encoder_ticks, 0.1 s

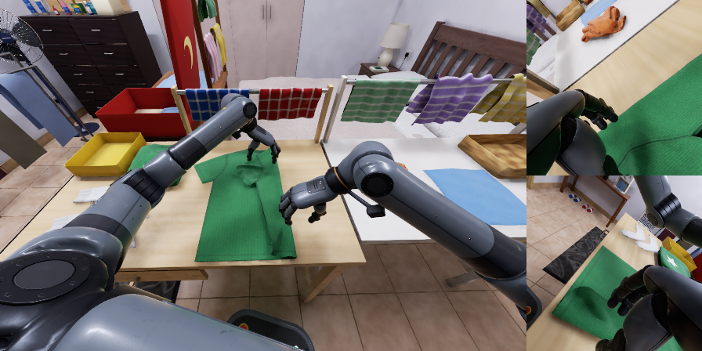R joints 41 51 -40 132 92 -76 -27, 389 -12 873, -3 3 -100, -23 97 3, 43, tips 16 17 124, 26 76 125, 6 77 125, -15 77 121. L joints 47 41 -31 86 76 -82 -33, 635 164 837, -4 11 -99, -34 93 12, 80, tips 17 0 124, 28 -96 125, 6 -97 125, -17 -96 121. Torso joints 550. Base. Head 15 47. Camera 127 21 1304, 66 18 -73, 26 -97 0
2515,2629,1595,3548,3091,1186,1739,43,16,17,124,26,76,125,6,77,125,-15,77,121,2584,2518,1698,3032,2907,1114,1670,80,17,0,124,28,-96,125,6,-97,125,-17,-96,121,550,0,0,2048,2219,2583

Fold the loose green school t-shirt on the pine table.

2505,2623,1587,3544,3084,1198,1727,41,16,17,124,26,76,125,6,76,125,-15,76,121,2598,2506,1691,3009,2904,1117,1666,74,17,-3,124,28,-92,125,6,-92,125,-17,-91,121,550,0,0,2048,2219,2583
